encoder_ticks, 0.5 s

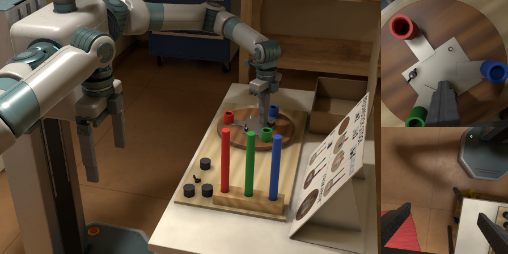R joints 100 81 -67 140 -63 109 -115, 331 -389 330, 0 1 -100, 2 100 1, 128. L joints 70 55 -80 104 78 -87 22, 577 343 65, 0 0 -100, 44 90 0, 0. Torso joints 661. Base. Camera 776 -1236 944, -25 83 -50, 96 27 -2
3182,2972,1289,3641,1331,3286,741,128,2847,2677,1140,3235,2930,1063,2299,0,661,0,0,2048

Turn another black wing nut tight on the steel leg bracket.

3181,2971,1289,3640,1330,3286,740,128,2858,2643,1151,3111,2941,1060,2207,0,661,0,0,2048
